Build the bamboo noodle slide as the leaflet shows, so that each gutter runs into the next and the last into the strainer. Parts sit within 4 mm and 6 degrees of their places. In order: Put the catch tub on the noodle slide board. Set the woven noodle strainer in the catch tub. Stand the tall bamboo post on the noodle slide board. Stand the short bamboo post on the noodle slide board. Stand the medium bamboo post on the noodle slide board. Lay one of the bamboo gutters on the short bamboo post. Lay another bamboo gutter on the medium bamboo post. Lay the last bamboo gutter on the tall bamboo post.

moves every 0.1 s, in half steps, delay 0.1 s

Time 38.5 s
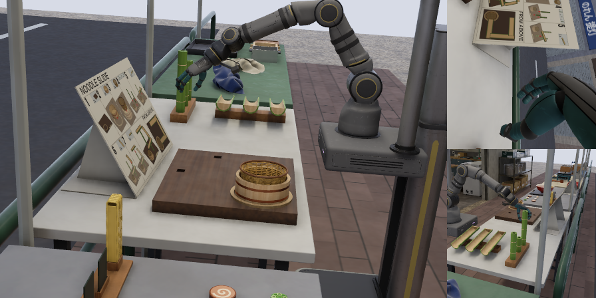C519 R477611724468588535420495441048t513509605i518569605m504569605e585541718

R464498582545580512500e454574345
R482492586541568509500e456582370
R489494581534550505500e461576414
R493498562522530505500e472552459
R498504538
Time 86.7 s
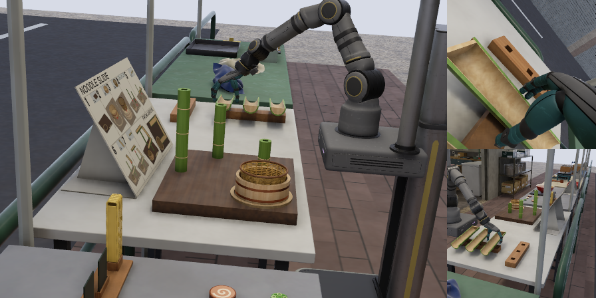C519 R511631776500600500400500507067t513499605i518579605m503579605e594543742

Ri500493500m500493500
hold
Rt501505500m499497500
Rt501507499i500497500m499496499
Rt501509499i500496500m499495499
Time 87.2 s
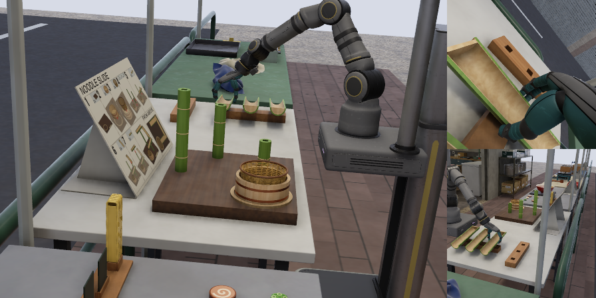C519 R511631776500600500400500507050t515508605i518571605m503571605e594543742

Rt500510498i500495500m500494499
Ri500494499m501494499
Rt499510499i500493499m502493499
hold
hold
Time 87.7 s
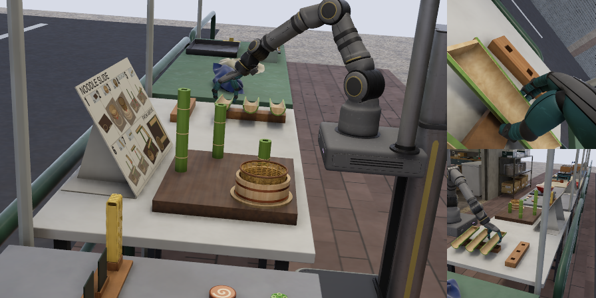C519 R511631776500600500400500507048t515509604i518570605m504570605e594543742

R500478500
R500454500
R500432500
R500426500
R498444500
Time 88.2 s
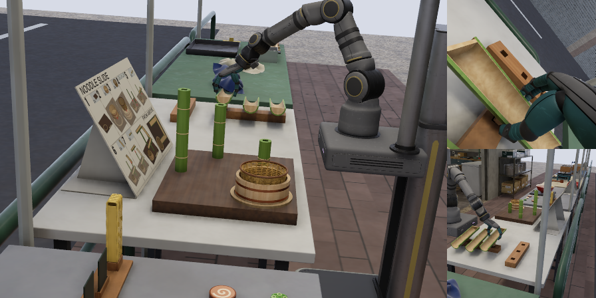C519 R511623776500600500400500507048t515508604i518569605m504569605e596541740

hold
hold
hold
R500500500
hold
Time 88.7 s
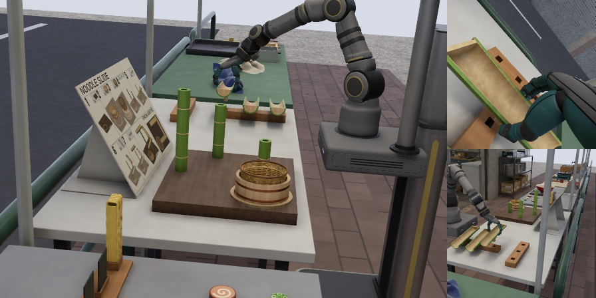C519 R511618776500600500400500507048t515508604i518569605m504569605e597540737

hold
B500502500
B500512500
B500525500
B500539500
B500550499
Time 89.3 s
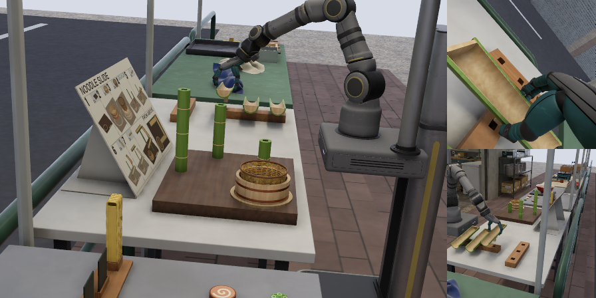C519 R510618770500600500400500507048t515508604i518569605m504569605e596540728

B500559499
B500564499
B500566500
B500565500
B500561500
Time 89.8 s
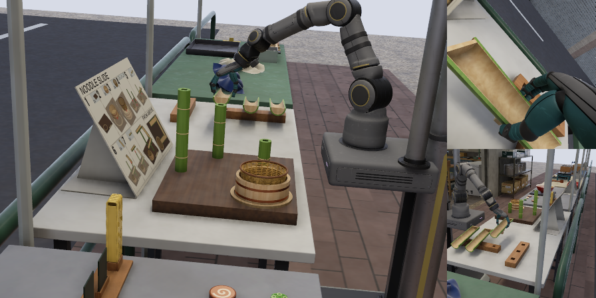C519 R508618738500600500400500507048t515508604i518569605m504569605e594540697

B500553499
B500543499
B500531500
B500518500
hold
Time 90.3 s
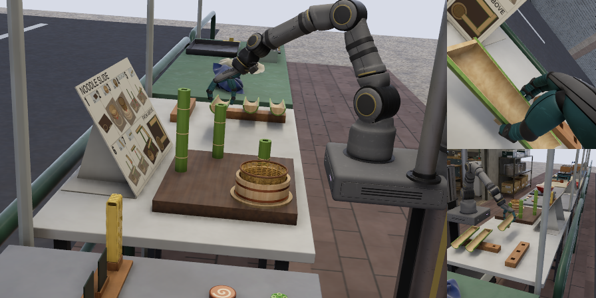C519 R507618716500600501400500507048t515508604i518569605m504569605e593540678

hold
hold
hold
hold
hold
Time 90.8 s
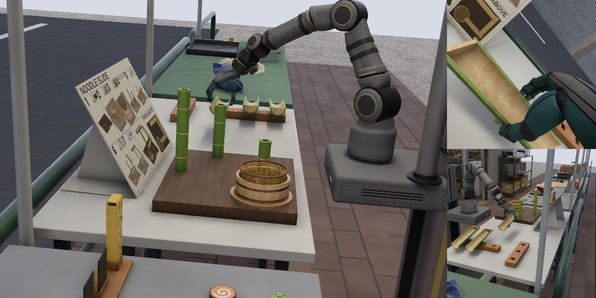C519 R506618715500600500400500507048t515508604i518569605m504569605e593540677

R507484479500490500500
R513466456500478500500
R524444427500466500500
R529432410500456500500
R532424396500450500500
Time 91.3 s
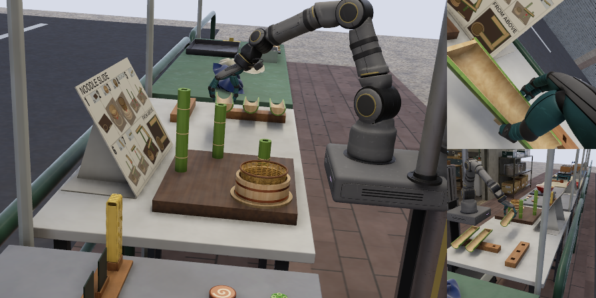C519 R509612707500600501400500494048t515508604i518569605m504569605e596537674

R533420391498448500500
R536420389498446500500
R536420389498442498500
R540424386498436498500
R543428384498432498500
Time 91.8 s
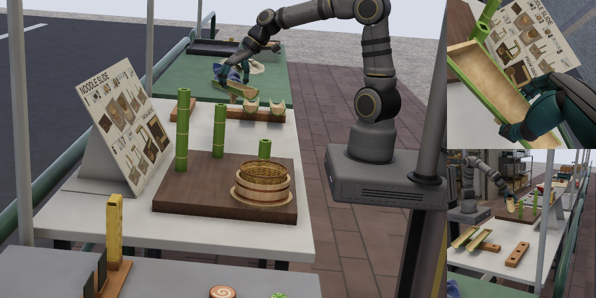C519 R516596684499600501410500457048t515508604i518569605m504569605e605533662

R547434385498426500500
R550442390498422500500
R550454398498418500500
R551466404498416498500
R551476413498416498500
